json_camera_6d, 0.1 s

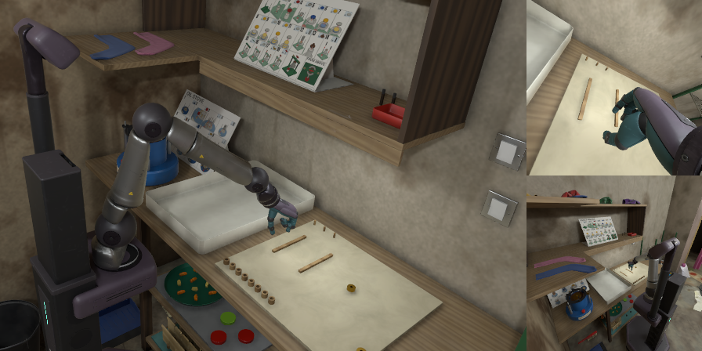R 57 176 1552, -10 88 47, 92 -10 39, 25, tips 15 19 124, 15 74 125, 6 44 74, -10 40 66, -21 39 59. Base. Camera 1008, 9 -88 -46
{"arm": {"position": [0.057, 0.176, 1.552], "rotation": [-0.388, -0.465, 0.795, 0.916, -0.103, 0.387], "gripper": 0.025, "thumb": [0.015, 0.019, 0.124], "index": [0.015, 0.074, 0.125], "middle": [0.006, 0.044, 0.074], "ring": [-0.010, 0.040, 0.066], "little": [-0.021, 0.039, 0.059]}, "base": [0.000, 0.000, 0.000]}

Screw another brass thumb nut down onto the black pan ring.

{"arm": {"position": [0.096, 0.218, 1.511], "rotation": [-0.258, -0.468, 0.845, 0.962, -0.041, 0.271], "gripper": 0.025, "thumb": [0.015, 0.020, 0.124], "index": [0.014, 0.075, 0.125], "middle": [0.006, 0.043, 0.074], "ring": [-0.010, 0.040, 0.066], "little": [-0.021, 0.039, 0.059]}, "base": [0.000, 0.000, 0.000]}
